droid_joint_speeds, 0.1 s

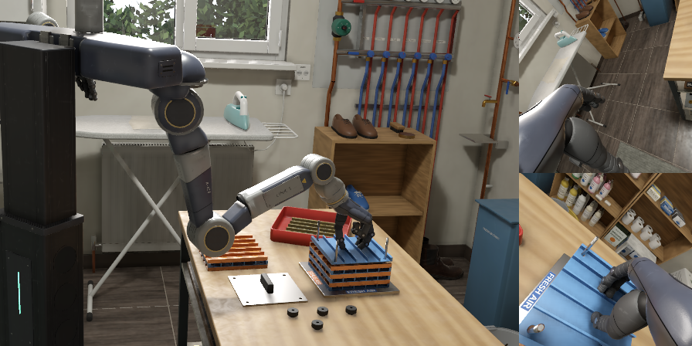R joints 44 20 -11 93 -2 -75 9, 465 -480 99, 2 -1 -100, 74 -67 1, 29, tips 16 24 124, 24 68 126, 6 68 125, -10 43 56, -22 42 51. L joints -94 -66 144 125 79 -113 18, 336 358 363, 0 0 -100, -100 0 0, 96, tips 15 12 123, 21 -106 124, 4 -106 125, -13 -107 122, -28 -104 102. Torso joints 658. Base. Camera -1060 -1127 746, 82 50 -28, 54 -84 6

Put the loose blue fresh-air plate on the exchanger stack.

[0.00, -0.03, 0.00, -0.01, 0.00, 0.04, 0.00, 0.85, -0.012, -0.043, 0.011, 0.000, 0.000, 0.000, 0.000, 0.018, 0.007, 0.000, 0.000, 0.000, 0.000, 0.000, 0.000, 0.00, 0.00, 0.00, 0.00, 0.00, 0.00, 0.00, 0.00, 0.000, 0.000, 0.000, 0.000, 0.000, 0.000, 0.000, 0.000, 0.000, 0.000, 0.000, 0.000, 0.000, 0.000, 0.000, 0.000, 0.000, 0.000, 0.00]
